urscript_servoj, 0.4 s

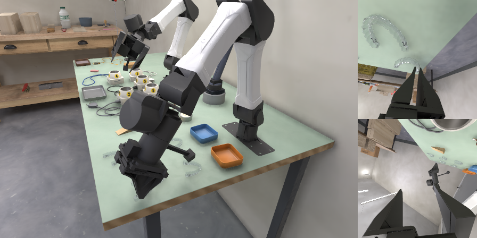R joints 18 -24 145 -13 51 -45, 374 -107 175, 50 83 -23, -78 32 -53, 75. L joints -18 15 115 17 82 -12, 457 416 24, 57 4 -82, -7 100 0, 9. Camera 538 780 420, -37 -79 -48, -91 42 1
servoj([0.3221, -0.4220, 2.5254, -0.2266, 0.8884, -0.7776]) # right
rq_move(0) # right
servoj([-0.3191, 0.2546, 2.0064, 0.2890, 1.4338, -0.2037]) # left
rq_move(223) # left

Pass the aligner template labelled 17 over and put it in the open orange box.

servoj([0.4288, -0.2894, 2.6164, -0.6399, 0.7802, -0.9070]) # right
servoj([-0.3214, 0.1314, 1.8852, 0.6312, 1.2580, -0.0830]) # left
rq_move(236) # left
